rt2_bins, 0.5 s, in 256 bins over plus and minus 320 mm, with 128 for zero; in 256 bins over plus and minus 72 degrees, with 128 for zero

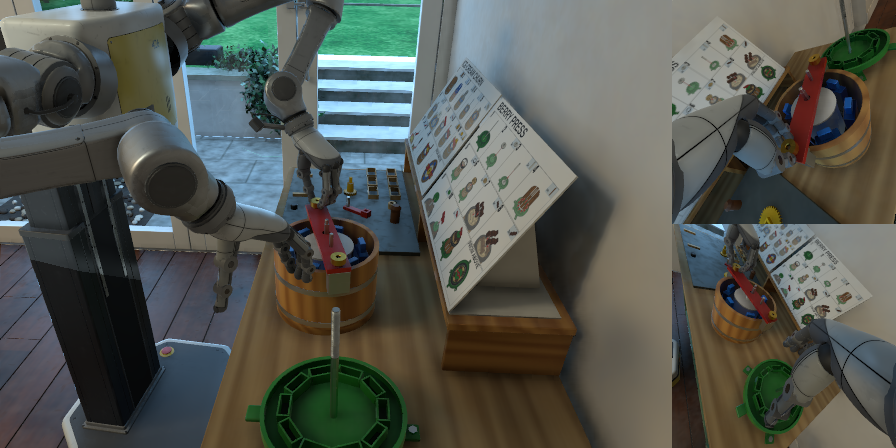R 461 -408 1056, 0 0 -100, 68 73 0, 104, tips 9 -10 133, 25 112 135, 6 113 135, -11 113 131. L 476 -12 990, 0 0 -100, -87 50 0, 17, tips 16 -33 134, 27 -66 135, 9 -64 135, -11 -47 60. Base. Camera 637 -931 1463, -11 86 -50, 99 14 2

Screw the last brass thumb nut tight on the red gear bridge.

0 128 128 128 128 128 128 0 128 128 128 128 128 128 128 128 128 128 128 128 128 127 128 128 128 128 204 126 145 135 130 120 131 129 120 132 128 128 128 128 128 128
